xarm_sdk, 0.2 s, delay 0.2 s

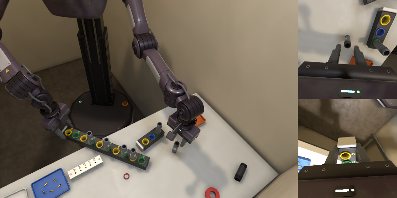R 550 0 31, 8 23 -97, -94 34 0, 45. L 612 463 104, -1 0 -100, -71 -71 1, 34. Camera 1006 301 820, -64 5 -77, -1 100 7
right.set_servo_cartesian([550.1, -0.5, 30.7, 179.9, 14.0, -109.8])
right.set_gripper_position(347)
left.set_servo_cartesian([612.0, 463.2, 104.0, 179.7, 0.1, -45.2])
left.set_gripper_position(264)

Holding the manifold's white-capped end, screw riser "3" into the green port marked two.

right.set_servo_cartesian([549.8, -1.0, 30.8, 179.8, 14.0, -109.8])
right.set_gripper_position(268)
left.set_servo_cartesian([612.1, 461.1, 103.9, 179.7, 0.2, -45.2])
